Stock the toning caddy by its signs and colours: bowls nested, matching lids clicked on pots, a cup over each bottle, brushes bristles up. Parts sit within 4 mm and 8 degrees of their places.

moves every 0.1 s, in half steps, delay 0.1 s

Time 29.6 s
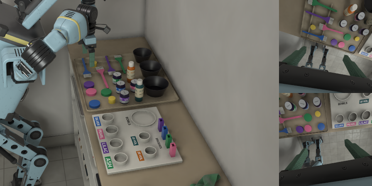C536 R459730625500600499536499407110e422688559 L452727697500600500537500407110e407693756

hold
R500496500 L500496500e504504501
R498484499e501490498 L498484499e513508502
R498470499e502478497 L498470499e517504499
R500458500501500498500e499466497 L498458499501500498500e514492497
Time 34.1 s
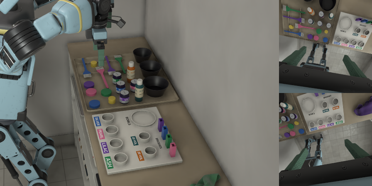C536 R477694564499600499524499403110e426647507 L479691637500600500525500403110e438669693

B506461486
B506460486
B506460486
B506460486
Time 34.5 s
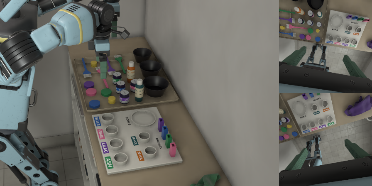C536 R481694544499600499520499402110e428647488 L487691616500600500520500402110e448669674

B506461486
B506462486
B506463487
B506464487
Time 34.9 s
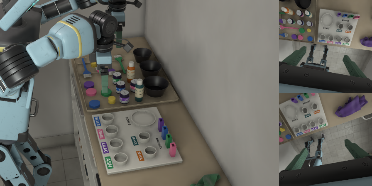C536 R483694526499600499516499401110e429647475 L492691598500600500517500401110e454669659

B506465488
B505466488
B505468489
B505470489
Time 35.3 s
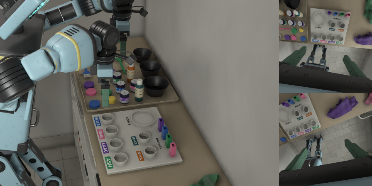C536 R486694508499600499513499401110e429647458 L497691579500600500513500401110e462669642

B505472490
B504474491
B504476491
B503478492
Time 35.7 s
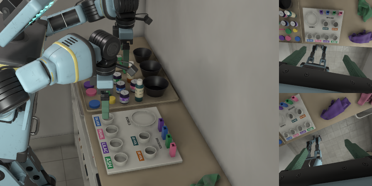C536 R487694493499600499510499400110e429647445 L501691564500600500510500401110e467669627

B503481493
B503484494
B502486495
B502489496
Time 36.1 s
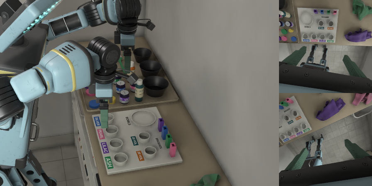C536 R488694483499600499508500400110e429647436 L502691554500600500508500400110e471669617

B501492497
B501494498
hold
hold
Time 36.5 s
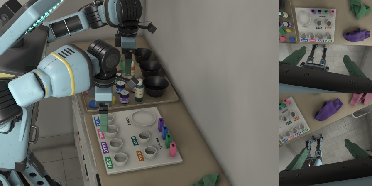C536 R488694479499600499507499400110e428647432 L503691550500600500507500400110e472669613

hold
hold
hold
hold
